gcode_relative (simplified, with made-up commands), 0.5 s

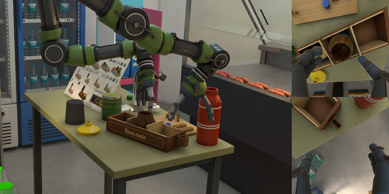R 630 -58 161, 0 0 -100, 100 0 0, 126, tips 0 -75 146, 12 74 147, -12 74 147. L 492 154 137, 0 1 -100, 23 -97 -1, 83, tips 0 51 145, 12 -50 147, -12 -49 147. Base. Camera 250 -1534 666, 14 95 -28, 99 -13 5

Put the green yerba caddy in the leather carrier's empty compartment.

T2 G91 G1 X-43.7 Y86.7 Z8.7 A-0.2 B0.0 C11.4 S105.0
T2 M100 (thumb) 0.0 3.5 0.0
T2 M100 (index) 0.0 -3.5 0.0
T2 M100 (middle) 0.0 -3.9 0.1
